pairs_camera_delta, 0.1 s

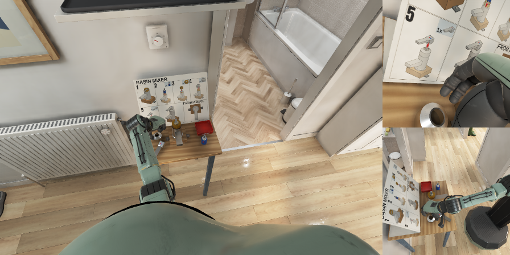R -201 29 1046, 0 60 80, 44 -71 54, 59, tips 19 17 148, 31 96 150, 8 95 150, -13 49 77. Camera 1758, 0 -61 -80

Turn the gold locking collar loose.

position x=+5 y=-36 z=-48 rotation rx=+0.0 ry=+7.3 rz=+9.6 grip=-1 thumb thumb_x=+0 thumb_y=+0 thumb_z=+0 index index_x=+0 index_y=-1 index_z=+0 middle middle_x=+0 middle_y=+0 middle_z=+0 ring ring_x=+0 ring_y=+0 ring_z=+2
